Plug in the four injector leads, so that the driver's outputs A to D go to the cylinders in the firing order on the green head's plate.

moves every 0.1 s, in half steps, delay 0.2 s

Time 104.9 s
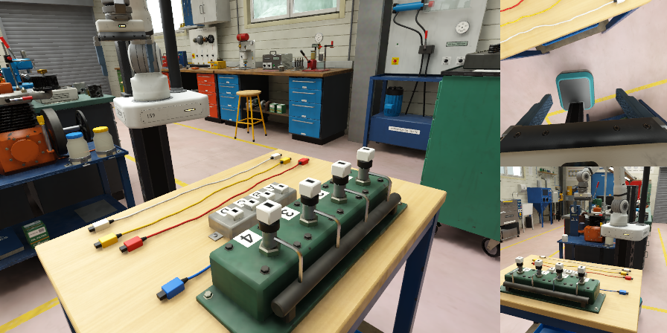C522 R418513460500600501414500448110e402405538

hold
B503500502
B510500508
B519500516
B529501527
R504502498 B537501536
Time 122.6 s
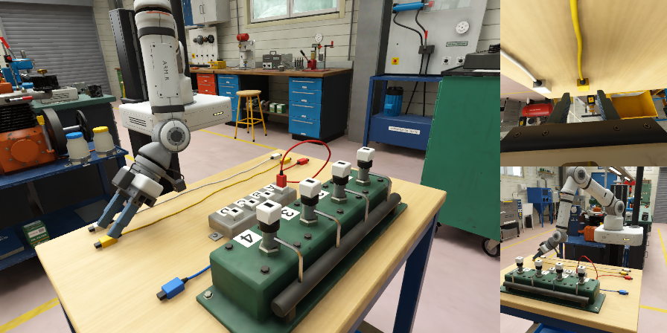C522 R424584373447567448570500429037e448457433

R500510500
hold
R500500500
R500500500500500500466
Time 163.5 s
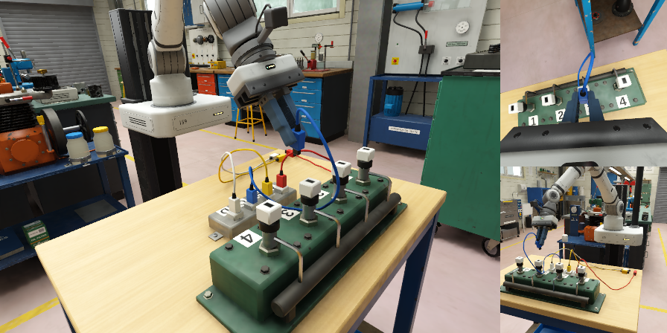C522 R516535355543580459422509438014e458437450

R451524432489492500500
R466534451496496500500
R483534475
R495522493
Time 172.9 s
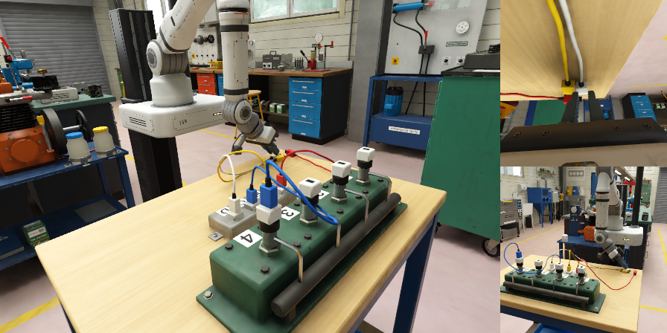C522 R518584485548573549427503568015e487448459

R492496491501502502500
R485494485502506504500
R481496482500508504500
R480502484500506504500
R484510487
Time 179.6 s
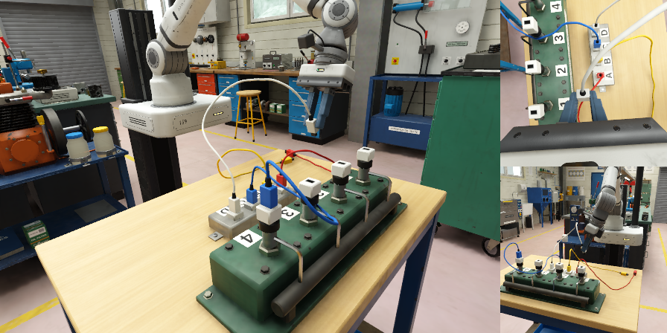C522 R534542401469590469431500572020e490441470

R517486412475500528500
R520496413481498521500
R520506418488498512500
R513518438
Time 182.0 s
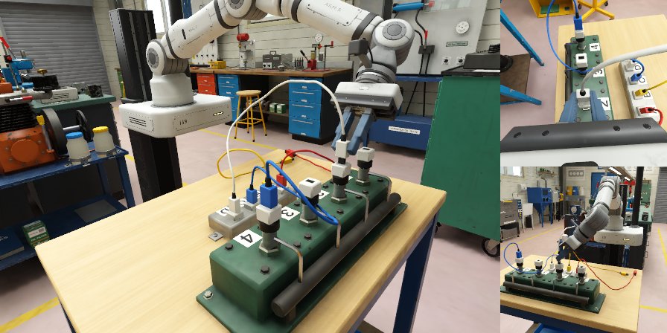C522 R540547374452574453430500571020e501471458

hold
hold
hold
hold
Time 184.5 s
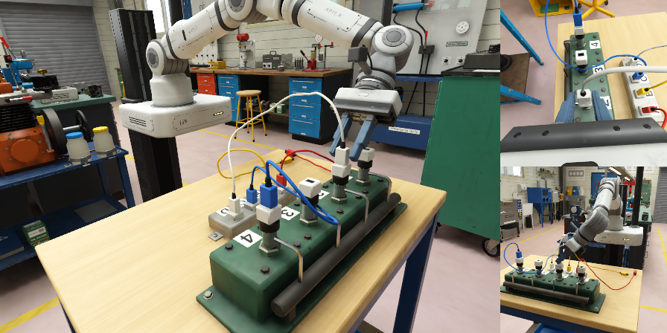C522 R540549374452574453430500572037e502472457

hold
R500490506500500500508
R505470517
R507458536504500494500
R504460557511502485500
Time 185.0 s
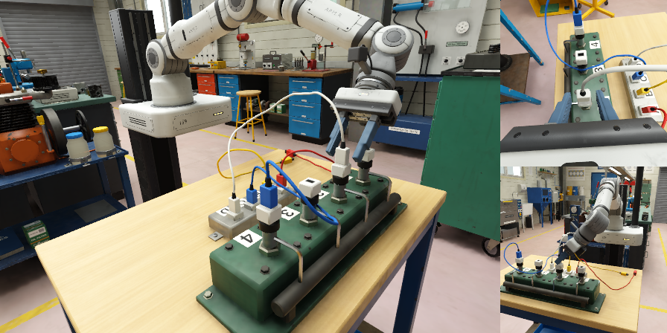C522 R541548374452574453430500571046e502470459

R498472568516504476500
R495486571521506472500
R494500572522506471500
R492508573524506468500
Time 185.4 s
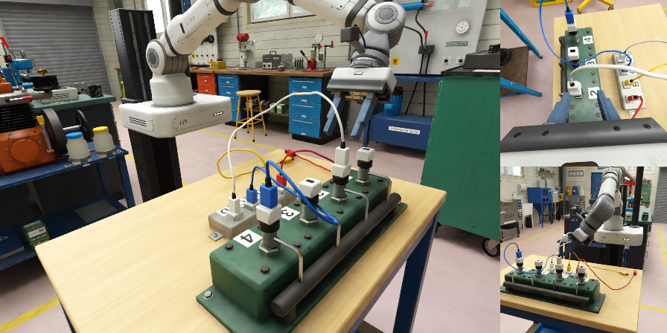C522 R541541386461583460431502573046e496453464

R490514578524506468500
R488518583524506468500
R487524586524506470500
R484528589524504470500
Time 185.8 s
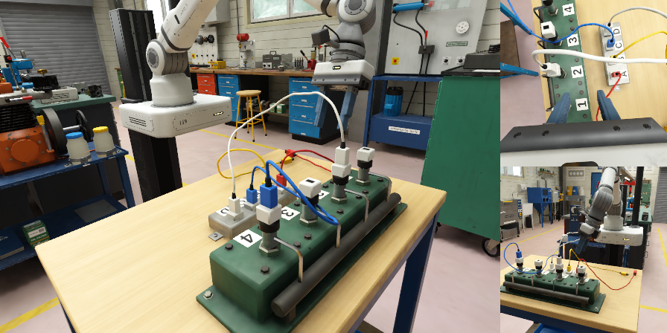C522 R540542402479595476435505576046e488440469

R482532590524504468500
R483534592522506469500
R483538592522506471500
R483540592524504470500
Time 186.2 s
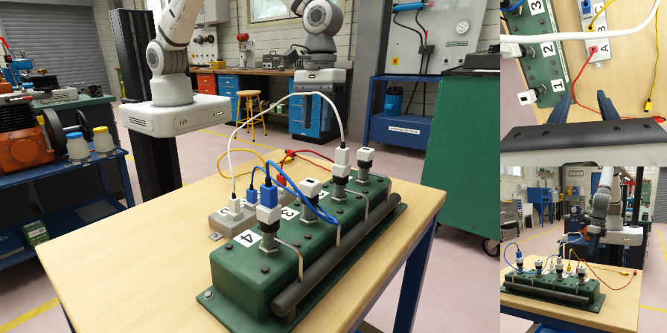C522 R536548420500600492439506579046e480430474

R482542590524504468500
R483542588524504468500
R482544586524506470500
R484544581524506470500
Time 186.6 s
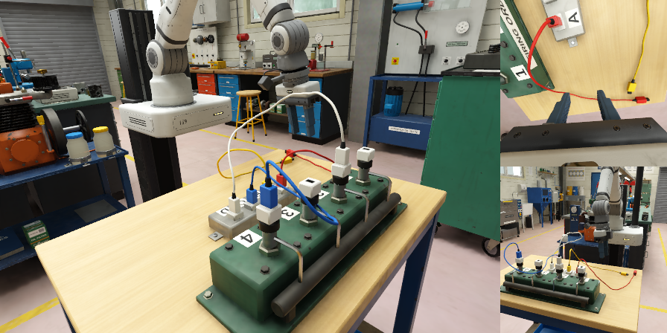C522 R532557439521597507444506582046e476427475

R485544578524506468500
R488544575524504468500
R491542567524504468500
R493540560521504467500
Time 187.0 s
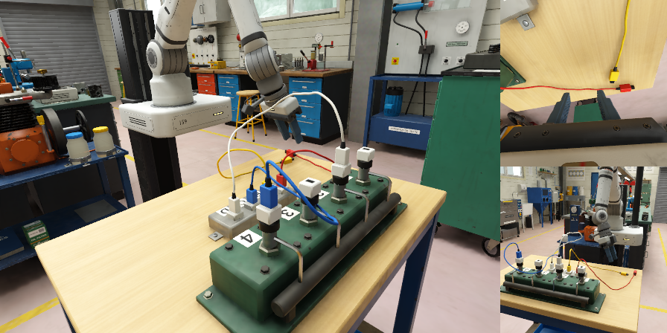C522 R529566456542588522449503586046e477430470

R494540552520506470500
R494540548519506473500
R497540538515504479500
R500538526508502488500
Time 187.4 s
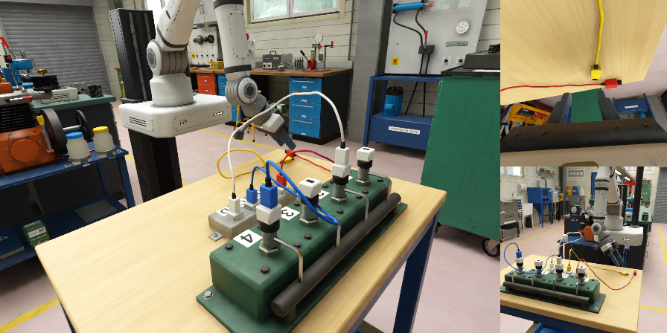C522 R527574468560573532452501588046e481441460

R500528515
R501514508
hold
hold
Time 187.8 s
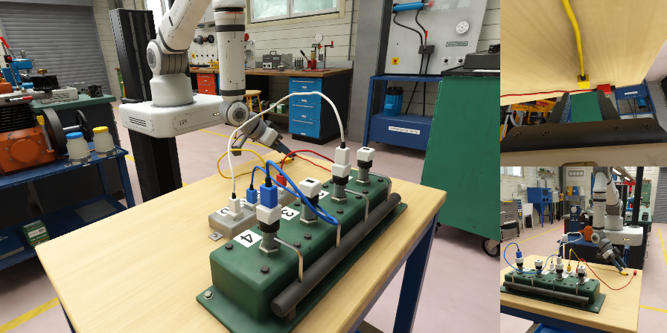C522 R527581473566567534454500589046e484449456

hold
R503506501501500497500
R505512502502500495488
R505518502504500494500
R503520503504500494500
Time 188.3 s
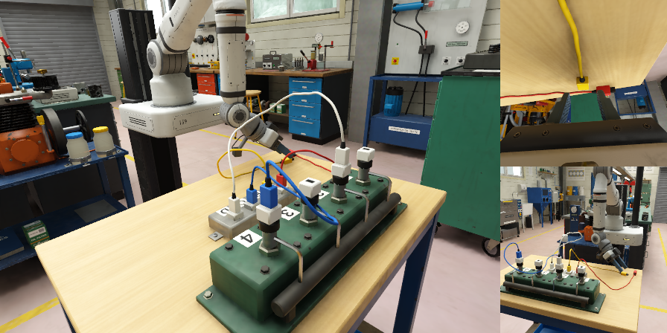C522 R527582473567566535454500589046e485451455

R501520502
R501518502
hold
R500504500
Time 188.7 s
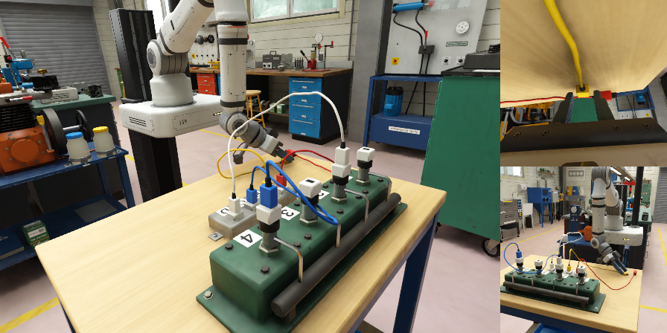C522 R528586474569563536454500589034e487456452

hold
R500500500500500500466
hold
hold
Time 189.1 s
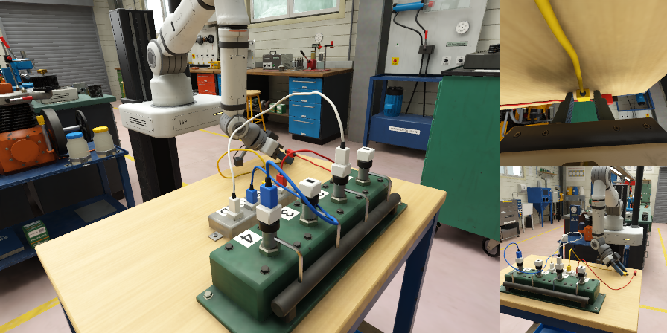C522 R528587474569563536454500589034e487457452

hold
hold
hold
hold
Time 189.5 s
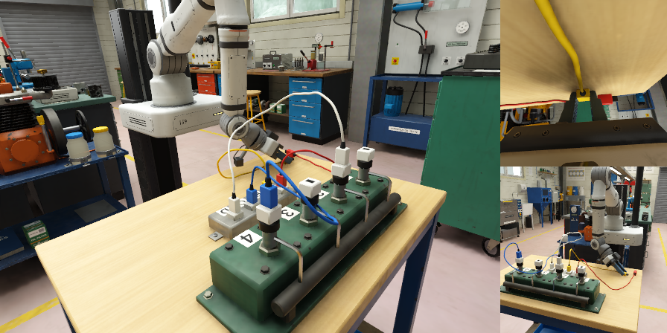C522 R528587474569563536454500589020e487457452

hold
R497476497
R494448492499500503500
R489422485496498506500
R489408479491498510500
R488400471487498516500
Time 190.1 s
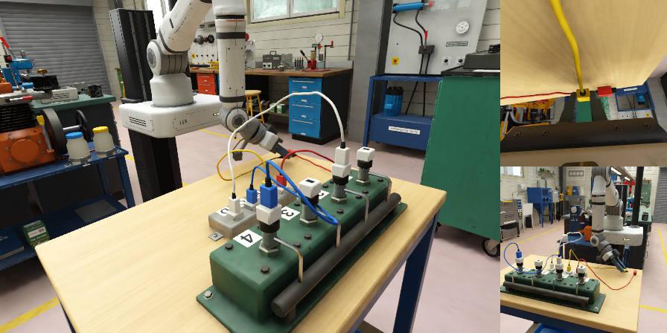C522 R527578472567565536453500588020e483447456

R487398464485496521500
R488400455482496525500
R490404446480496526500
R491408439481496527500
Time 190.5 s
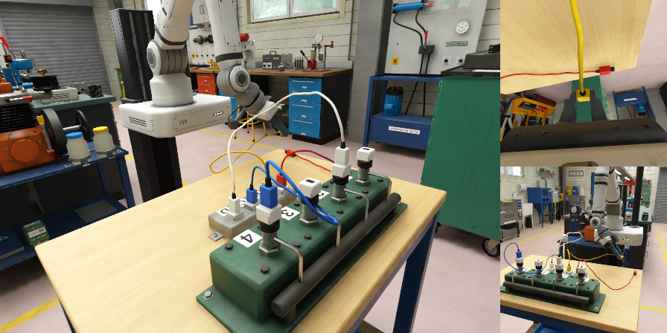C522 R524558465557577530451502587020e469425472

R489412433479494528500
R490416426480494530500
R491420421480496530500
R492424414478496531500
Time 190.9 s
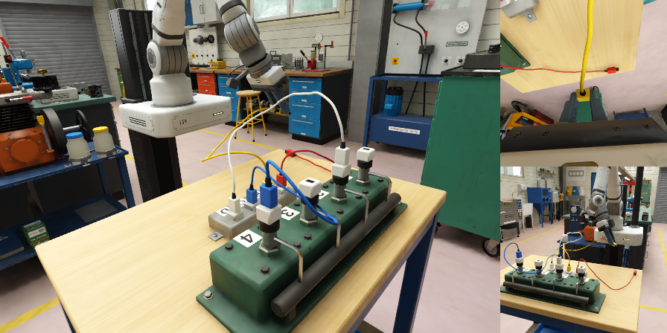C522 R523539451540590520447505585020e460415485

R492428410476496532500
R494436405476496532500
R495442400476496532500
R496448398476496532500
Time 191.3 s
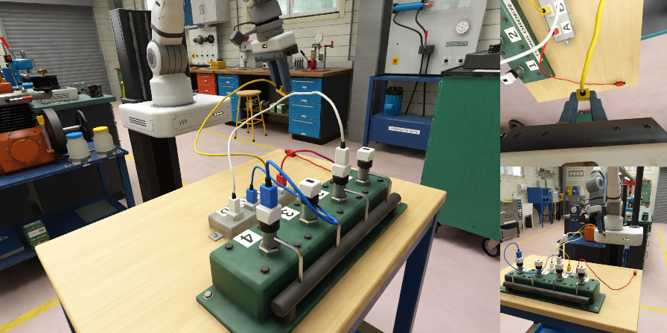C522 R522524432519598506443506582020e459414487

R497454395476494532500
R497462395477494534500
R499470394477494534500
R500480398476494532500
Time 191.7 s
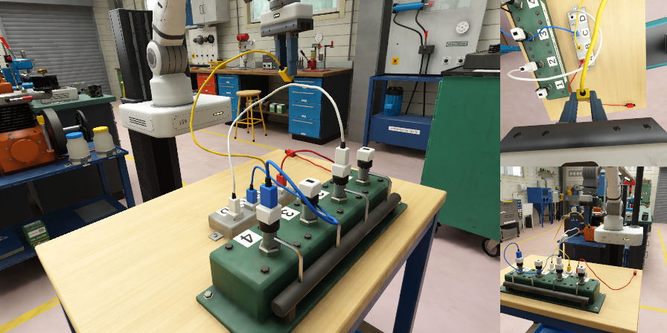C522 R521514411497599490439506579020e465418480

R501488400476494532500
R500496402476494532500
R501504404476494532500
R500514409476494532500
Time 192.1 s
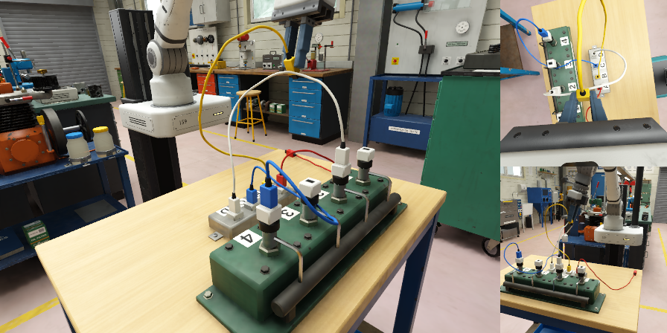C522 R521510390476593474435504576020e474428471

R502522412476494532500
R503538414478494531500
R504554416481494527500
R506576426488496518500
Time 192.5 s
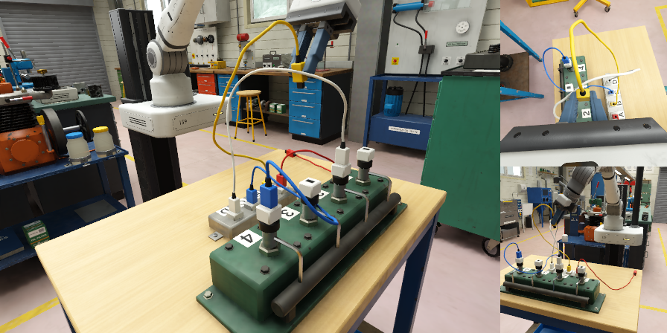C522 R521514371458580458431502573020e484443461

R505592439
R504598457
R502594473
R502574488
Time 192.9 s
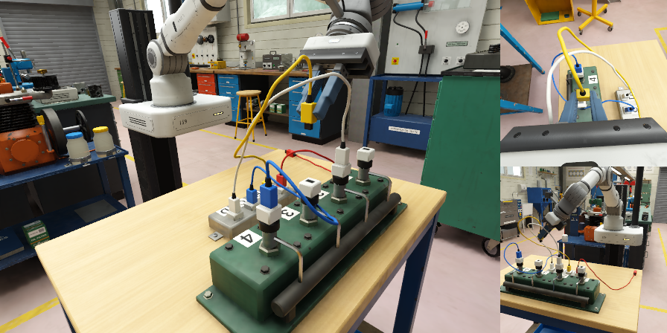C522 R522531358452574454430500572020e490461452

R500552496
R500526500
hold
hold
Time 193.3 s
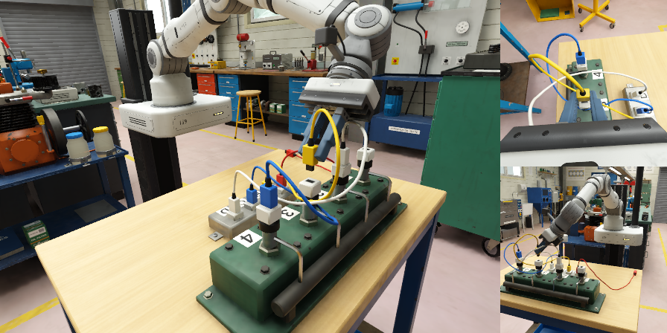C522 R523543356452575453430500571020e492468449

hold
hold
hold
R500506500
R502514499
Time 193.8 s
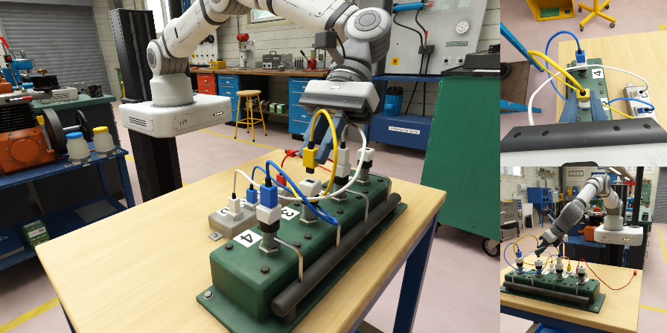C522 R523543357452575454430500571020e492468449

R501518497
R500516500
R498518501
R500518500
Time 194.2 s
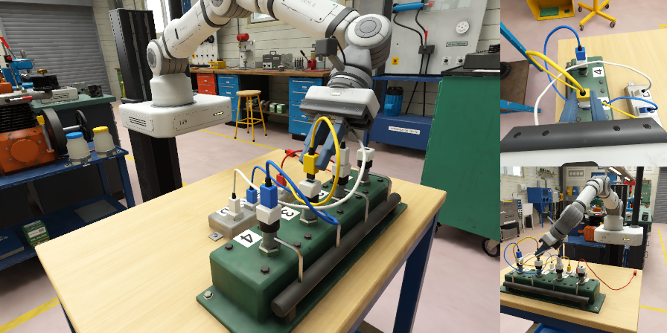C522 R523546356452575454430500572020e492470449

R500514500
hold
hold
hold
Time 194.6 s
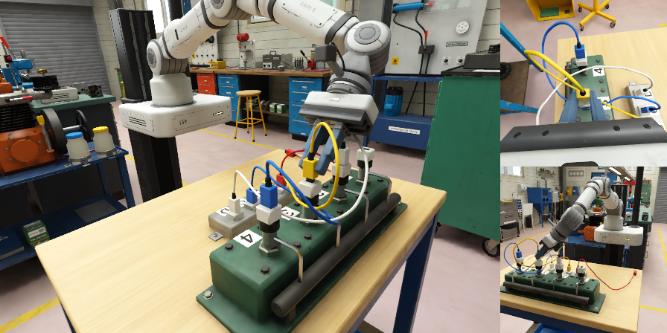C522 R523548356452574453430500572020e492471449

hold
R500514500
R500520500
R500526500
R500528500
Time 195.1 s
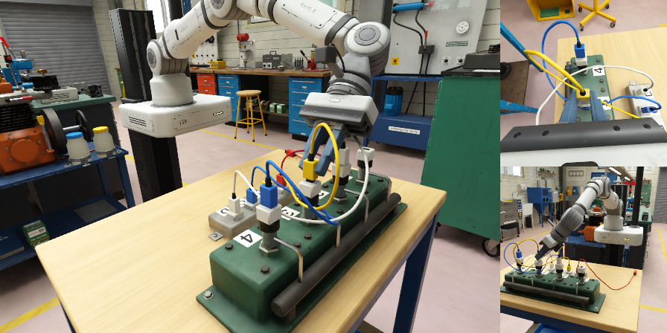C522 R523548356452574453430500572020e493471449

hold
hold
hold
R500528500
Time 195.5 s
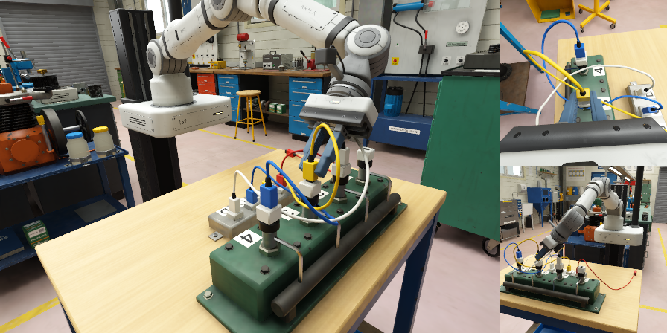C522 R523549356452573452430501572020e493472449

R500524500
hold
hold
R500512500
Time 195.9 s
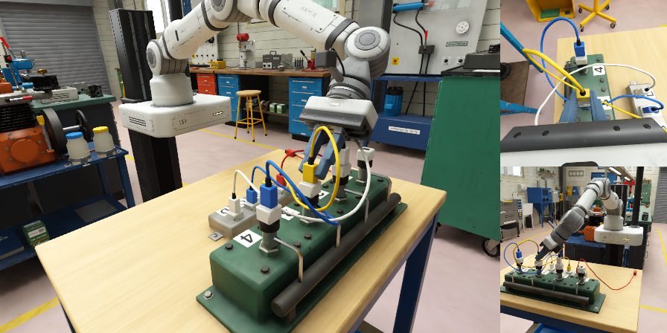C522 R523549356452574452430500571020e493472448

R500500500
R500498500
R500496500
hold
hold
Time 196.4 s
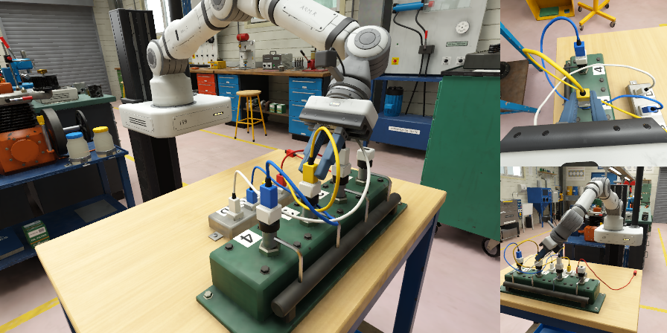C522 R523549356452575454430500572020e492472448

R500496500498500501518
hold
hold
hold
hold
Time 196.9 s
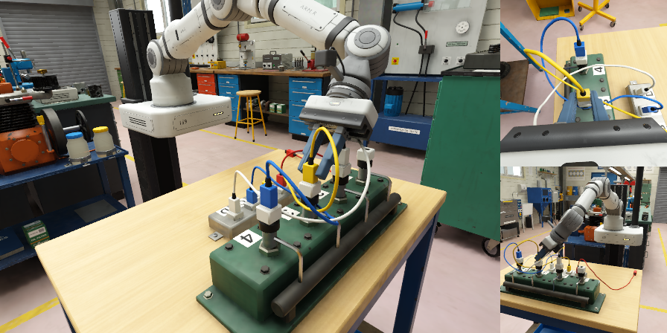C522 R523549356452574453430500572032e492471448

hold
R502488504500500500508
R504464509
R510438524502498499500
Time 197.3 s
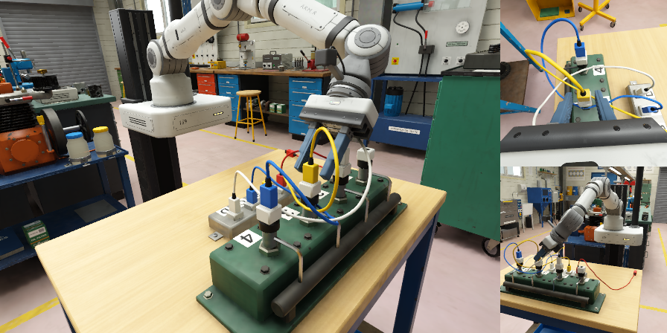C522 R523549356452574453430500572042e492471449

R513420542506496500500
R516424558515492500500
R517444565525486498500
R514468568533484497500
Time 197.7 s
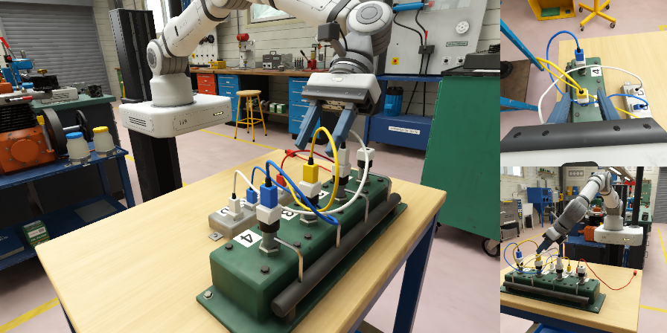C522 R525536362453576454429498570046e491459454

R512482569536482498500
R513492571537482500500
R512498573536480498500
R511504578536480498500
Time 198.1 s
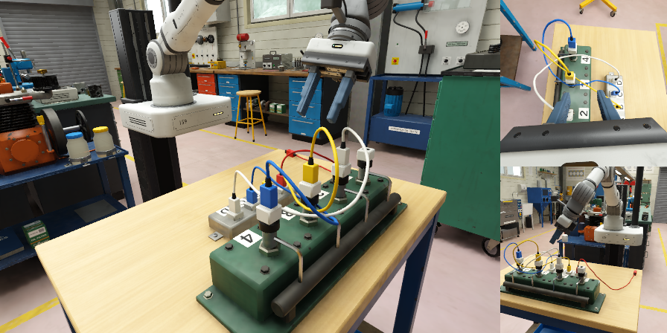C522 R528529376459585467420484558046e489450459

R509508583536482498500
R511514587536482498500
R509520587536482498500
R510522589536482498500
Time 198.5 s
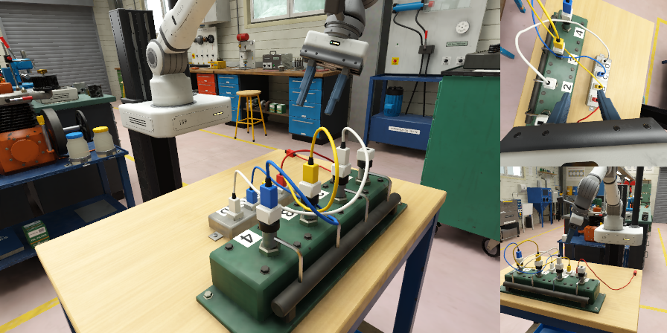C522 R530530393464592485413473541046e488445463

R509528592536482498500
R509532592536480498500
R507534593534480499500
R506536595534482499500
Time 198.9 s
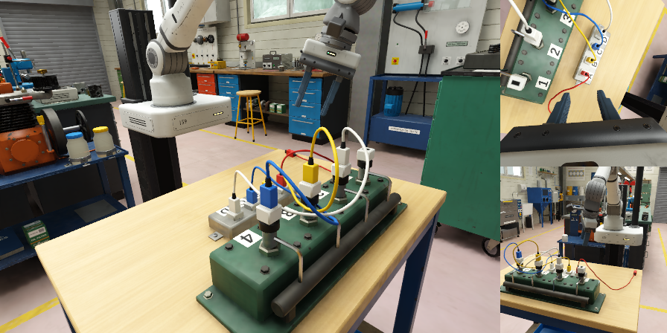C522 R532536412466594504408466521046e488442467

R506540595536482498500
R505542594536482498500
R504544592536480498500
R506544591536480498500
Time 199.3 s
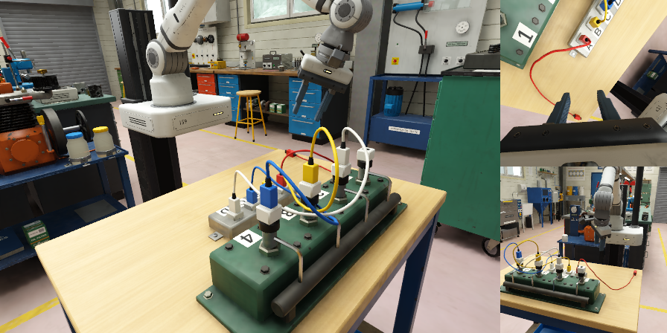C522 R533543431465591522407465500046e491443469

R505546589536482498500
R503546588536482498500
R501546584536482498500
R502546582534480499500
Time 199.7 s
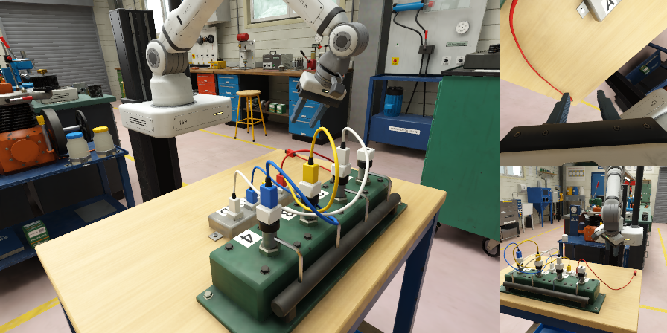C522 R534553450462584539408469478046e497447471

R502546577534480499500
R501546574536482498500
R498544568536482498500
R498542562536482498500
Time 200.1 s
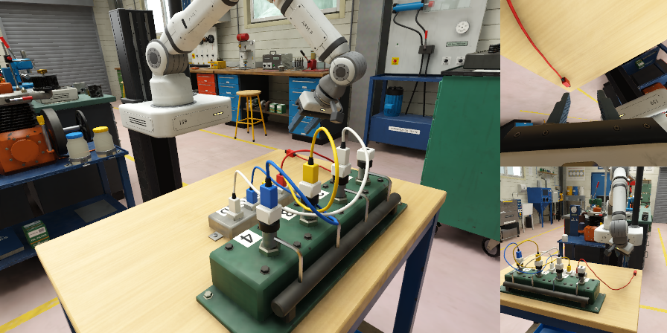C522 R535562467457573553412478459046e504456472

R499540559534480499500
R497542555533482497500
R497544554530484498500
R495544545523488499500
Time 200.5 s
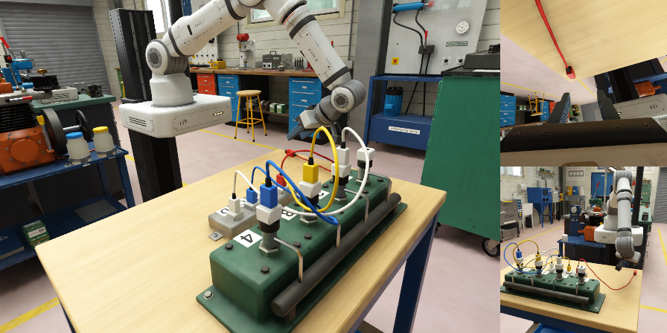C522 R534571480449559563418491443046e511468473

R497542534
R497530519504498498500
R497514508
R498502501500500500500
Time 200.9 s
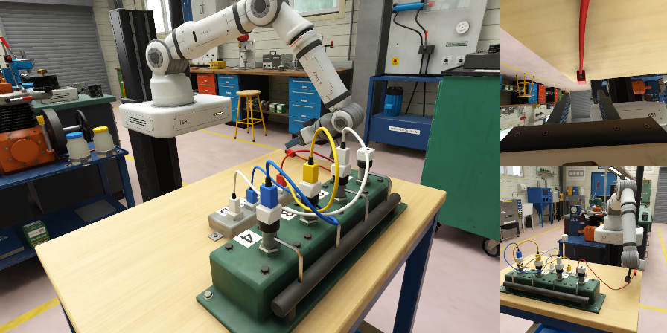C522 R533580488445550567423500437046e515476475

hold
hold
R497506503503500501500
R492512508504500505488
R491518508505500507500
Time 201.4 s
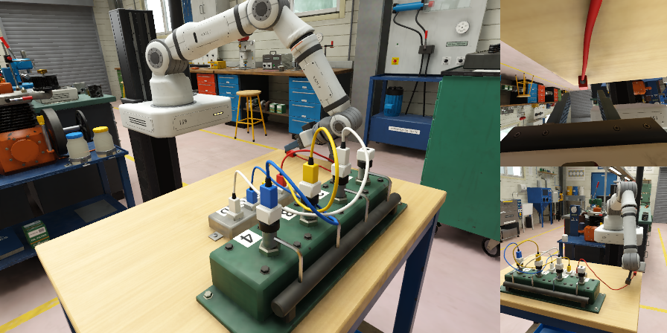C522 R533581488445550567423500436046e515477474

R494520507504500505500
R497522503
R496520502
R498512501
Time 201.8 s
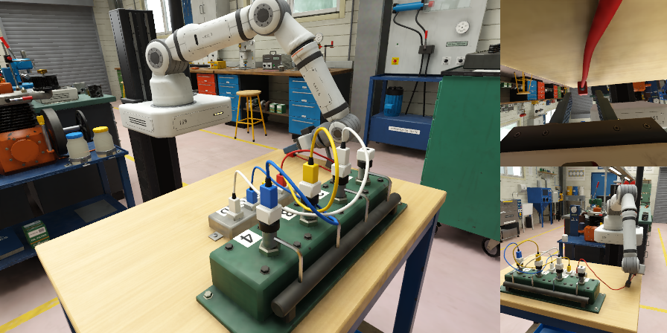C522 R531585490443546569423500436034e516482474

hold
hold
R500500500500500500466
hold
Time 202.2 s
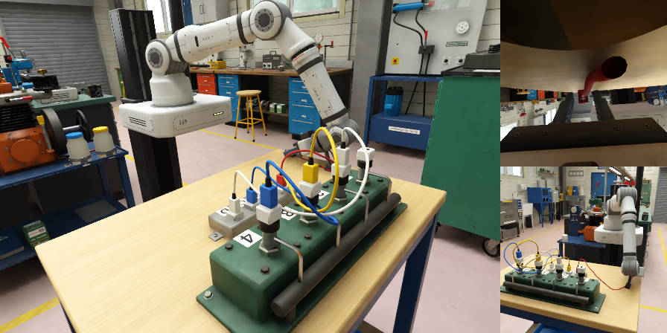C522 R531587490443546569423500436034e517483474

hold
hold
hold
hold
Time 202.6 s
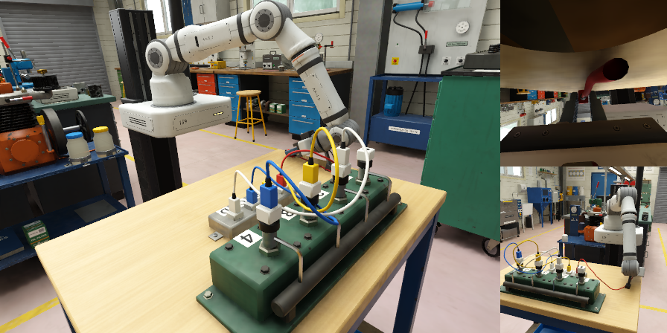C522 R531587490443546569423500436014e517483474

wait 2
R500476496497500497500
R502456488492500492500
R506444478482500484500
R508448468476498480500
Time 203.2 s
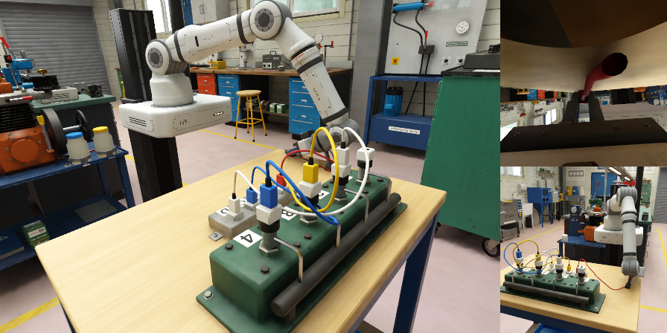C522 R531584489444547568423500437014e515478474

R511448459473498477500
R512452451472498475500
R515452444471498473500
R517452438471498473500
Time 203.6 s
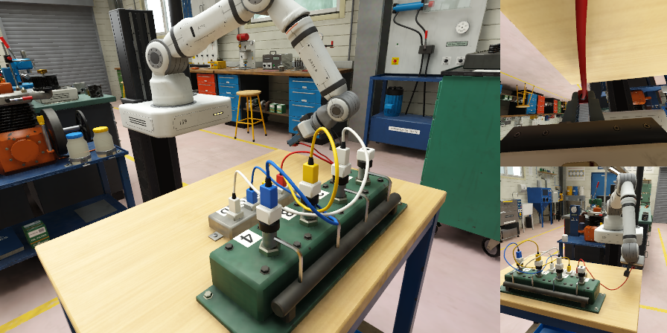C522 R533574482452566558423501436014e508460476

R519454431470498476500
R520454424470498476500
R520456420470498476500
R521456417471498473500
